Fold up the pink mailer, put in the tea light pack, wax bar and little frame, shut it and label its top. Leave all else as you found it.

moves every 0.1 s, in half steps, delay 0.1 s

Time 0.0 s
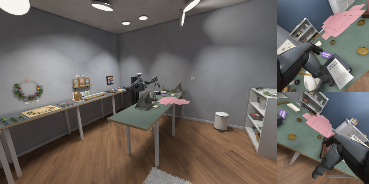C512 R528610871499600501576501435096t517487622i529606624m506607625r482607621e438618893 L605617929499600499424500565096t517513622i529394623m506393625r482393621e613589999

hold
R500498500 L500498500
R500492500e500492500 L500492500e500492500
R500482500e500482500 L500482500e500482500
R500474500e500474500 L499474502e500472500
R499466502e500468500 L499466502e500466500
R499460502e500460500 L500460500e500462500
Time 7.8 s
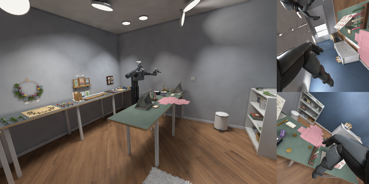C512 R528537871499600501576501435096t517487622i529606624m506607625r482607621e438545893 L620534923564539433563524574096t517513622i529394623m506393625r482393621e614549999

L532592559545482551500e495500519
L522578561543488539500e496496518
L510568561541494534500e496492522
L499558561537500533500e496494518
L489550560533504531500e495492519
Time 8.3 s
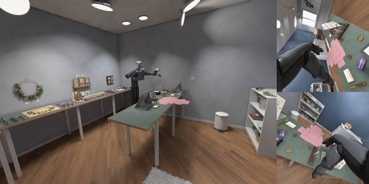C512 R528537872499600501576501435096t517487622i529606624m506607625r482607621e438545893 L626559940544583466543513589096t517513622i529394623m506393625r482393621e613550999

L481540559529506530500e495492513
L476532555528508527500
L473524552525510526500
L470516547521512525500
L472510541518512521500
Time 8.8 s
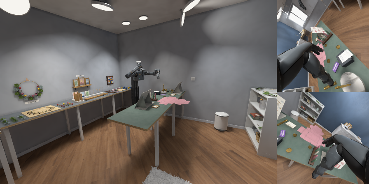C512 R528537871499600501576501435096t517487622i529606624m506607625r482607621e438545893 L619569956519597487548502588096t517513622i529394623m506393625r482393621e611548999

L474506535515510518500
L478502532513510517500
L481500527510510514500
L486500520507508509500
L488500515506504507500
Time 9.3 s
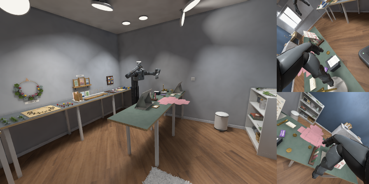C512 R528537871499600501576501435096t517487622i529606624m506607625r482607621e438545893 L612570966503600498557500582096t517513622i529394623m506393625r482393621e610548999

L493500508502502505500
L497500503501502503500
hold
hold
hold
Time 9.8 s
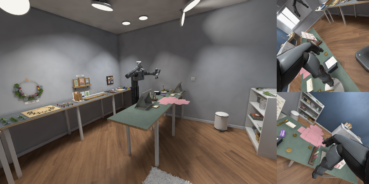C512 R528537871499600501576501435096t517487622i529606624m506607625r482607621e438545893 L611570967500600500558500581096t517513622i529394623m506393625r482393621e610548999

R501500503500498500500
R508506507499492502500
R520514514500480506500
R532522522501468509500
R541528532500456511500e516488491
R547536541502448511500e516482491
